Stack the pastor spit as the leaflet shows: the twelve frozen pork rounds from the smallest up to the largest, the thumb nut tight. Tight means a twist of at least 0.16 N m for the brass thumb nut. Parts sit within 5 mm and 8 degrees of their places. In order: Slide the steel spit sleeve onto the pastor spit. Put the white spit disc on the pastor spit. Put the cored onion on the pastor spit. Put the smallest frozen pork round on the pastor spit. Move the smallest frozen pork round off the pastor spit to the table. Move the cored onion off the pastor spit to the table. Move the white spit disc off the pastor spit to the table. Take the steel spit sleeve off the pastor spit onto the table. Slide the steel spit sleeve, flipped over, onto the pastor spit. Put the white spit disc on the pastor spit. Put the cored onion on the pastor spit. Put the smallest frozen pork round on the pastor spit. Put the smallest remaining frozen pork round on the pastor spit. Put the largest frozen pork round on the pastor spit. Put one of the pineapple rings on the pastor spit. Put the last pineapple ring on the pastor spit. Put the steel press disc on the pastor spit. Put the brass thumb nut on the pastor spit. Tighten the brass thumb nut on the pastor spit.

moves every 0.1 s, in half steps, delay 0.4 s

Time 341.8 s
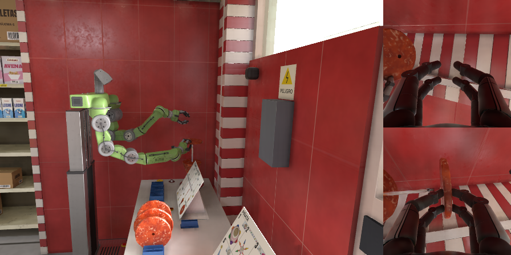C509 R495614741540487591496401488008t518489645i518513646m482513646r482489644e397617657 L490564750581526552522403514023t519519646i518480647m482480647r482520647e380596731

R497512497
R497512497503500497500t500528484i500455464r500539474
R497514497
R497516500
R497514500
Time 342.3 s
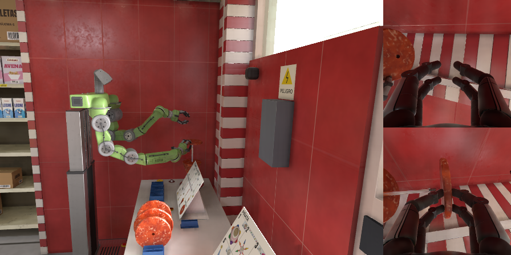C509 R494616740540487591495401487008t518489645i518513646m482513646r482489644e396618657 L490564750581526552522403514023t519519646i518480647m482480647r482520647e380596731

R494514500
R496508498
R497506500
hold
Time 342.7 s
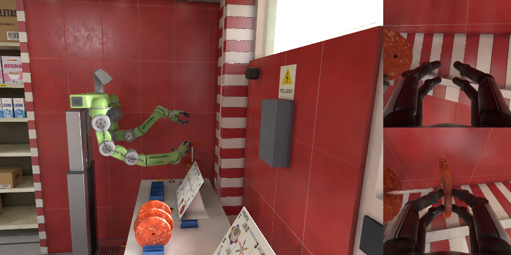C509 R495620740540486591495401487008t518489645i518513646m482513646r482489645e397619657 L490564750581526552522403514023t519519646i518480647m482480647r482520647e380596731

hold
R496498498
hold
hold
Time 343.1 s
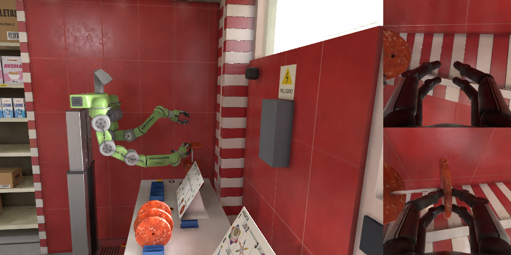C509 R495622740540486591495401487008t518489645i518513646m482513646r482489645e397619657 L490564750581526552522403514023t519519646i518480647m482480647r482520647e380596731

R497500500
R497506500i500455463m500455466r500539475e507494502
R497514500
R496518498
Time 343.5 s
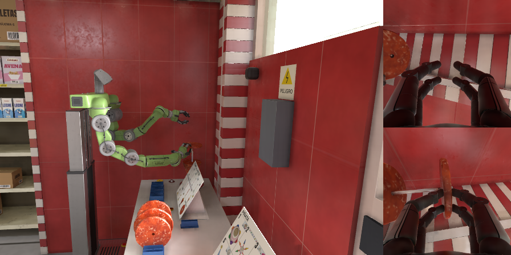C509 R495623740540486591495401487008t518489645i518513646m482513646r482489645e397620657 L490564750581526552522403514023t519519646i518480647m482480647r482520647e380596731

R496522498
R499526498500500500500t500521489i500463475m500464477r500531483
R499536498491500505500t500508497i500486494m500486494r500512496
R496544498481500508500t500499500i500501500m500501500r500500501
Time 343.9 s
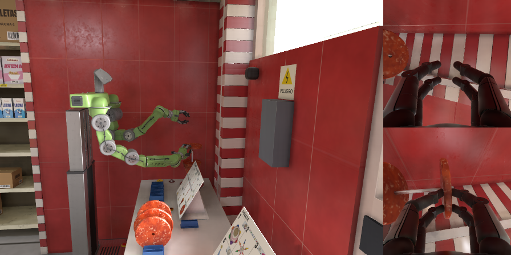C509 R495625740540486591495401487008t518489645i518513646m482513646r482489645e398619658 L490564750581526552522403514023t519519646i518480647m482480647r482520647e380596731

R494548500472500511500t500499500i500501500r500499500
R497546500469500513500t500501500i500498499m500498499r500500499
R497548500471500515500t500500499i500498499m500499499r500501499
R497548500474500512500t500497499i500502499m500503499r500498499
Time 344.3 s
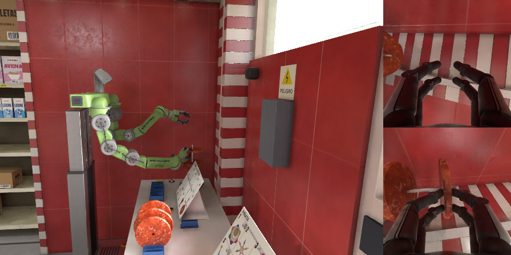C509 R495633740540491591497400492010t518488645i518514647m482514647r482488645e399620658 L490564750581526552522403514023t519519646i518480647m482480647r482520647e380596731

R497540500482500507500t500496499i500503499r500497499
R497530497m500503500
R495518494t500499500
R492508488
